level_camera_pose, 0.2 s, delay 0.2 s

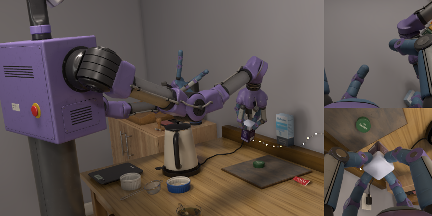R 342 471 1711, -6 94 34, -64 -30 71, 41, tips 0 -28 178, 30 1 178, 0 32 178, -30 1 178. L 161 258 1837, 71 -54 -46, -46 15 -88, 65, tips 0 43 179, 144 0 159, 0 -42 179, -144 0 159. Camera 686, -2 21 98, 100 9 0
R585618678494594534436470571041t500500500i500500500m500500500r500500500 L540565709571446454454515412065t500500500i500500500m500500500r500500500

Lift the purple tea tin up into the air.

R583596691488583554431453556026t500536475i448499459m500448459r552499459 L540564709570446453453515413066i502500498r498500498
